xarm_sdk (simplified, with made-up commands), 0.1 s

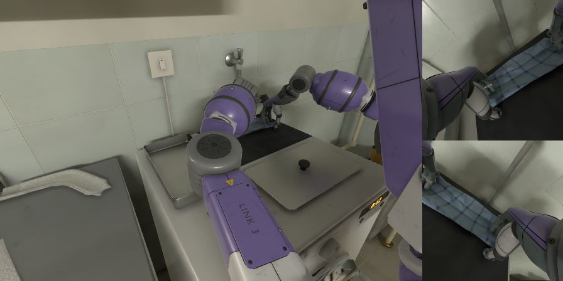R 705 -293 19, 2 0 -100, 100 -4 2, 43, tips 15 18 124, 21 77 125, 4 75 125, -12 76 122. L 715 -89 19, 2 0 -100, -100 3 -2, 43, tips 15 -18 124, 21 -76 125, 4 -76 125, -13 -77 122. Base. Camera 161 283 376, 77 -42 -49, -50 -86 -5
right.set_servo_cartesian([705.2, -293.4, 19.2, 179.1, 0.0, 87.8])
right.set_gripper_position(383)
right.move_thumb(15.1, 17.6, 124.1)
right.move_index(21.3, 76.5, 125.0)
right.move_middle(3.8, 75.1, 125.2)
right.move_ring(-12.5, 76.1, 121.9)
left.set_servo_cartesian([714.9, -89.5, 18.8, -179.0, -0.2, -91.8])
left.set_gripper_position(385)
left.move_thumb(14.9, -17.5, 124.4)
left.move_index(20.8, -76.0, 125.3)
left.move_middle(4.1, -76.0, 125.0)
left.move_ring(-12.7, -76.5, 122.0)
base.move(0.0, 0.0, 0.0)

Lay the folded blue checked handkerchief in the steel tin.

right.set_servo_cartesian([705.2, -292.4, 19.2, 179.1, 0.0, 87.8])
right.set_gripper_position(312)
right.move_thumb(15.0, 21.5, 124.1)
right.move_index(21.4, 73.4, 124.9)
right.move_middle(3.7, 71.0, 124.7)
right.move_ring(-12.5, 70.5, 121.8)
left.set_servo_cartesian([714.9, -90.4, 18.9, -179.0, -0.2, -91.8])
left.set_gripper_position(304)
left.move_thumb(14.8, -22.3, 124.3)
left.move_index(20.8, -71.1, 125.3)
left.move_middle(4.1, -71.0, 125.0)
left.move_ring(-12.7, -70.6, 122.0)
